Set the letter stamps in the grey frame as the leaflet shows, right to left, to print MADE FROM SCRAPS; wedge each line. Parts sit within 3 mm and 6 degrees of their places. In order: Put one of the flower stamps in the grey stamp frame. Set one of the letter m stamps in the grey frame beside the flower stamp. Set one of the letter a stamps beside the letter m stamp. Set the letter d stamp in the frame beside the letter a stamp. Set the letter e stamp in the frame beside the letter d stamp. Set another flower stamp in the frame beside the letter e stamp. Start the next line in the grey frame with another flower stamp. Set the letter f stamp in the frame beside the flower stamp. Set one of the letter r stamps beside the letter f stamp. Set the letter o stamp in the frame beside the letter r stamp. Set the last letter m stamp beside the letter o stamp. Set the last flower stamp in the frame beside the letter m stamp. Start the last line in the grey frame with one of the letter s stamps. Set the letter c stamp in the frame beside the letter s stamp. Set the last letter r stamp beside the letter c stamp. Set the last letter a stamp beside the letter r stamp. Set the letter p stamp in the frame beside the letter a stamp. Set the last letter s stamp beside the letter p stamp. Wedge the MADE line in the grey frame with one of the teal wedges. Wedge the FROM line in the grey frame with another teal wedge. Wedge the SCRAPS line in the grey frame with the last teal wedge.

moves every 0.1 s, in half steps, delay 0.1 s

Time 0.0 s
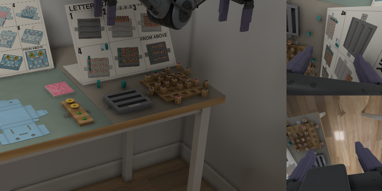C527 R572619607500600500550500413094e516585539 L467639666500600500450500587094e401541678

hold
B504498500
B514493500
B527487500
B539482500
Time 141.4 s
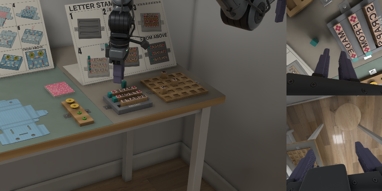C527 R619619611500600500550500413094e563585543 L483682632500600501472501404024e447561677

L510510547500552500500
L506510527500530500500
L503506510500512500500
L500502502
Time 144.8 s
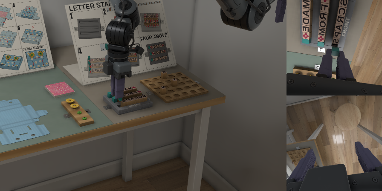C527 R619619611500600500550500413094e563585543 L483680598500600500550500413015e456582667

L502514502
L502528502
L500530500
L500526500
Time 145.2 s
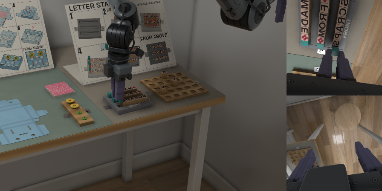C527 R619619611500600500550500413094e563585543 L483684598500600500550500413015e456583667

L500522500
L500518500
L498514500
L500508500
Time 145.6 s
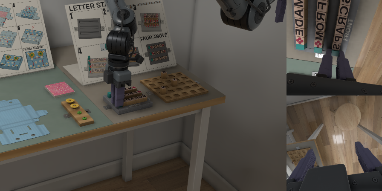C527 R619619611500600500550500413094e563585543 L483689598500600500550500413015e457584665

L500506498
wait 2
L500506498500500500510
L500506498500500500509
hold
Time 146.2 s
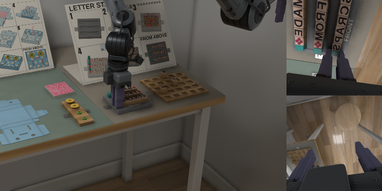C527 R619619611500600500550500413094e563585543 L483689598500600501550501413015e457584665

hold
L500502500
hold
L500490500
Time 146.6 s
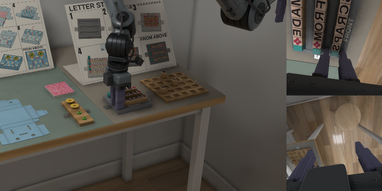C527 R619619611500600500550500413094e563585543 L483690598500600501550500413024e457585665

L500474500
L502456498
L506442497e505488509
L517432490498500502540e522498502
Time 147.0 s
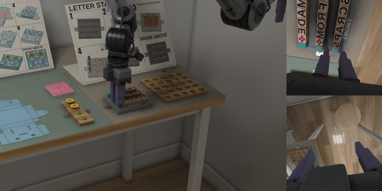C527 R619619611500600500550500413094e563585543 L483683598500600500550500413024e456582667

L532424483500500502540e547516490
L540426478500500500540e578520479
L546434476500500500540e609508478
L540450480502498502540e617494479
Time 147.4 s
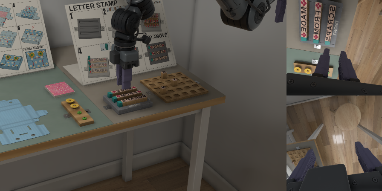C527 R619619611500600500550500413094e563585543 L489668594501600499550499413024e465584665

L529468487502500502540e600480485
L515486493502500500540e565482492
L504496498502500500533
hold
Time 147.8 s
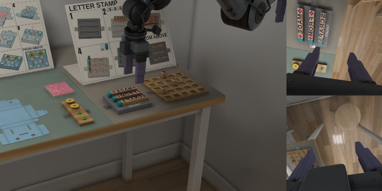C527 R619619611500600500550500413094e563586543 L496660591501600500550500413070e485581663

hold
hold
hold
hold
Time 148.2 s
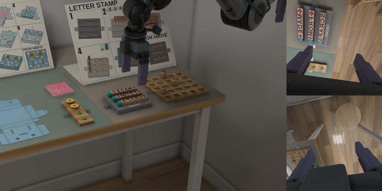C527 R619619611500600500550500413094e563586543 L496660591500600500550500413094e486581662

hold
hold
hold
hold
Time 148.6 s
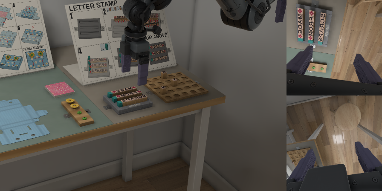C527 R619619611500600500550500413094e563586543 L496660591500600500550500413094e486581662

hold
hold
hold
hold
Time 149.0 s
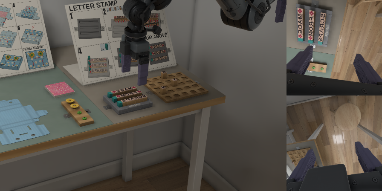C527 R619619611500600500550500413094e563586543 L496660591500600500550500413094e486581662

done
